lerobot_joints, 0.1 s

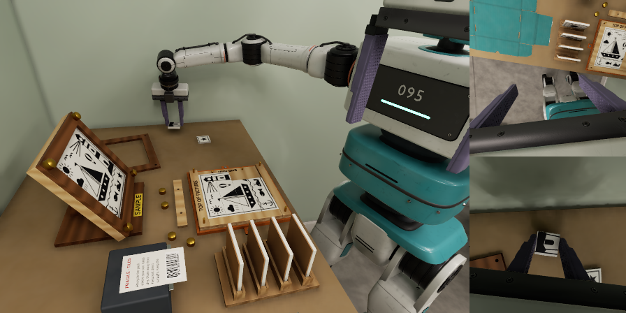R joints 82 77 -93 53 82 -82 96, 370 -730 901, -11 -19 -97, -88 48 1, 47. L joints 144 28 -104 96 138 -98 65, 358 105 1237, 0 0 -100, 0 -100 0, 128. Torso joints 388. Base. Camera 708 259 1391, -46 -71 -53, -85 52 5
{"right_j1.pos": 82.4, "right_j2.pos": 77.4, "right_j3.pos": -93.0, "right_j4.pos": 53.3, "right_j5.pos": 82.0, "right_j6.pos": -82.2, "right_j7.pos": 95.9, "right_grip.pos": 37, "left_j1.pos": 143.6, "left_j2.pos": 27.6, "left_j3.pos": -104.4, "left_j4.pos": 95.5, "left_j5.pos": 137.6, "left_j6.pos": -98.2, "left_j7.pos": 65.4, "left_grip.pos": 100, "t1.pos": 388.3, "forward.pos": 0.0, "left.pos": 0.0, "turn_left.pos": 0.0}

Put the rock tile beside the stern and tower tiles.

{"right_j1.pos": 84.9, "right_j2.pos": 83.2, "right_j3.pos": -90.5, "right_j4.pos": 66.7, "right_j5.pos": 82.0, "right_j6.pos": -86.9, "right_j7.pos": 94.8, "right_grip.pos": 29, "left_j1.pos": 143.5, "left_j2.pos": 27.6, "left_j3.pos": -104.4, "left_j4.pos": 95.5, "left_j5.pos": 137.6, "left_j6.pos": -98.2, "left_j7.pos": 65.4, "left_grip.pos": 100, "t1.pos": 388.3, "forward.pos": 0.0, "left.pos": 0.0, "turn_left.pos": 0.0}
